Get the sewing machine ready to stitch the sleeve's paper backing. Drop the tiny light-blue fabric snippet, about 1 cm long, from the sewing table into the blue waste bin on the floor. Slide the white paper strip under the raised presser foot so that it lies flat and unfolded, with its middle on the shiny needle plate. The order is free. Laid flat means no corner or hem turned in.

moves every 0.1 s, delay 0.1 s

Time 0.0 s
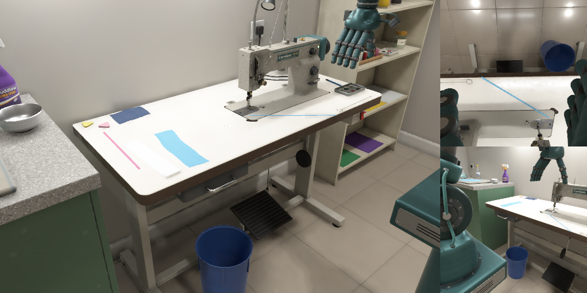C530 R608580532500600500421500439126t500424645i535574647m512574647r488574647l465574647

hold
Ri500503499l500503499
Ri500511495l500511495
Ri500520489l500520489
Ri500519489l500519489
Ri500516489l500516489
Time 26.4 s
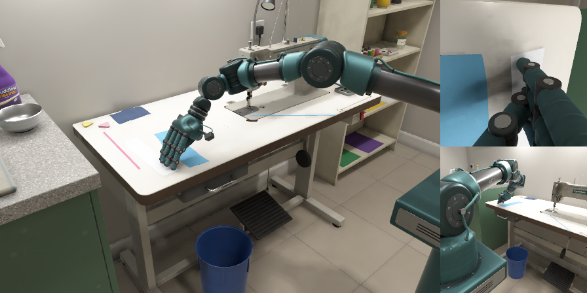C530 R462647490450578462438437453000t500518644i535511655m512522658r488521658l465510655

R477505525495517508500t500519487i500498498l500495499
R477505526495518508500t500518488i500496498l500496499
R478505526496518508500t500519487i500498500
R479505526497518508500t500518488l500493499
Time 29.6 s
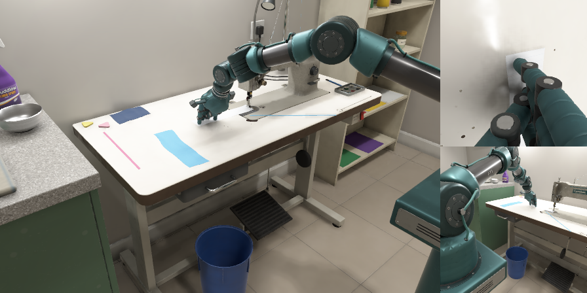C530 R492646559475588540454453575000t500519644i535508655m512523658r488522657l465506655

R529499519491502489500t500519487i500499500l500498499
R526499519492503488500t500518488
R522499516494502488500t500519487l500504501
R521499514495502490500t500518488i500499500l500505502
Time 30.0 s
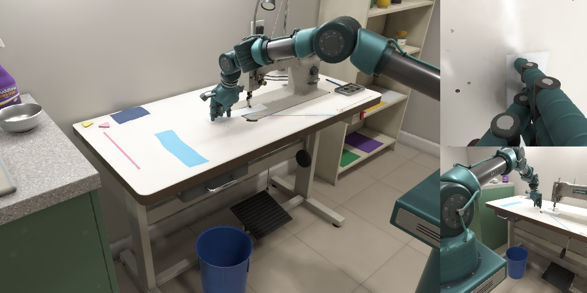C530 R503645565487595530450468581000t500519644i535509656m512523658r488522657l465503654

R519500512496501493500t500519487i500500499l500505501
R517501511t500518488i500501500
R515502509498500497500t500519487i500500499l500501500
R514502507t500518488
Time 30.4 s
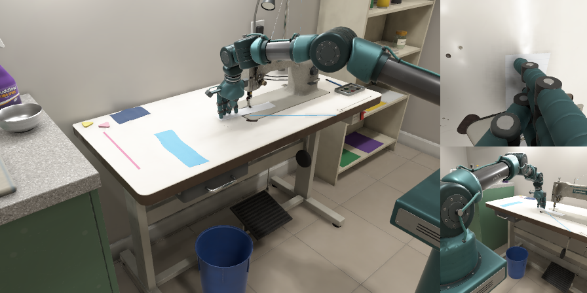C530 R510644570496597525449477583000t500519644i535509655m512523658r488522657l465508655

R511502505t500519487
R509502505t500518488i500498499
R506502503t500519487i500498500
Rt500518488i500499500
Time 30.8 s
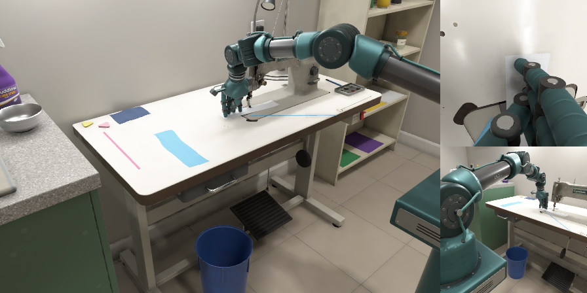C530 R514644573497597524448478583000t500519644i535509654m512523658r488522657l465510656

Rt500519487i500499500
Rt500518488i500498500
Rt500519487
R501498499t500518488i500499500
R501489499t500519487i500501501
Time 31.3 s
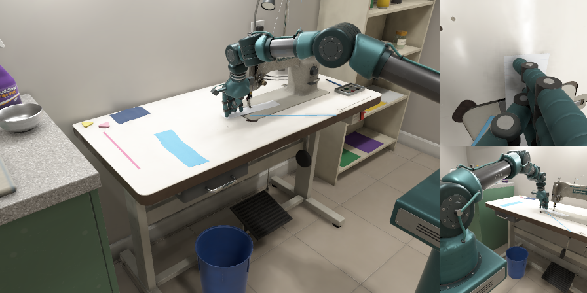C530 R515644573497597524448478583000t500519644i535507655m512523658r488522657l465509656

R500476495t500518488i500502501
R499465489t500519487
R497461478t500518488
R496464465t500519487i500500499
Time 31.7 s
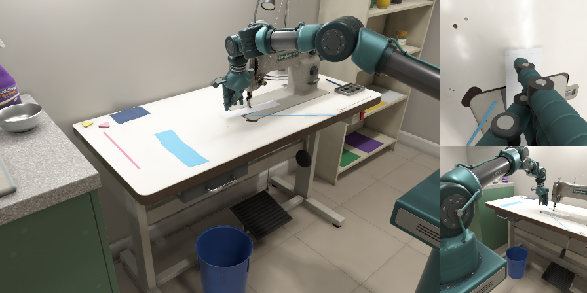C530 R515634571498597524448478583000t500519644i535508656m512523658r488522657l465509656

R495467457t500517487i500500499
R495471457t500518486i500499499m500487498r500488499
R495477463t500517486i500505501m500488499
R496481468t500518485r500489499
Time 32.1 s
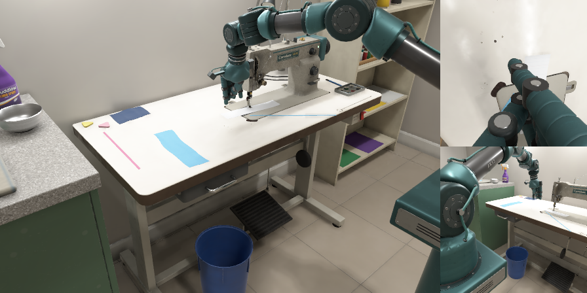C530 R513622555498597524448478583000t500518644i535501654m512522658r488522658l465509656

R498486477t500519484m500489499r500491499
R499492488t500519483m500490499r500489499
R499498496t500520482
Rt500518483m500491499
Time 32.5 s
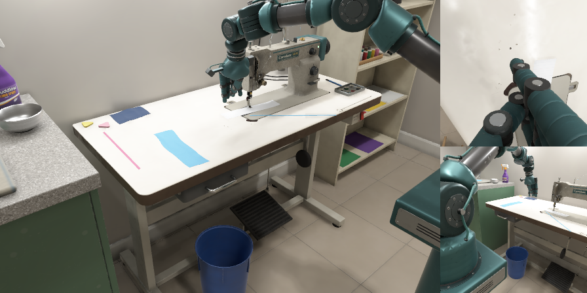C530 R512617547498597524448478583000t500518643i535504655m512522658r488522658l465509656

Rt500520481r500490499
Rt500517484
Rt500517483
Rm500492499r500491499
Rt500519482
Rt500518483r500492499
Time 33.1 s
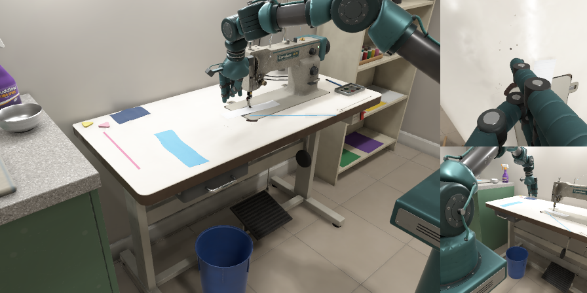C530 R512617547498597524448479583000t500516642i535504655m512521658r488521658l465509656

Rt500517483r500493499
Rt500518483
Rt500518483
Rt500519483
Rt500518483i500499499
Rt500519483
Ri500506501
hold
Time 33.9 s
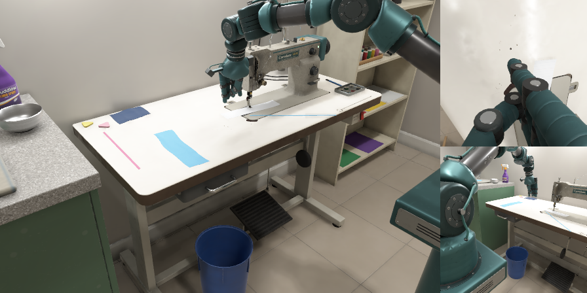C530 R512617547498597524448479583000t500515642i535500654m512520657r488520657l465509656

hold
hold
Rm500495499
hold
hold
hold
hold
hold
hold
hold
Rt500519484
Rt500519483
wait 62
Rt500519484
Rt500519483
hold
hold
hold
hold
hold
hold
hold
hold
hold
hold
hold
hold
hold
hold
hold
hold
hold
hold
hold
hold
hold
hold
hold
hold
hold
hold
hold
hold
hold
hold
hold
hold
hold
hold
hold
hold
hold
hold
hold
hold
hold
hold
hold
hold
hold
hold
hold
hold
hold
hold
hold
hold
hold
hold
hold
hold
hold
hold
hold
hold
hold
done
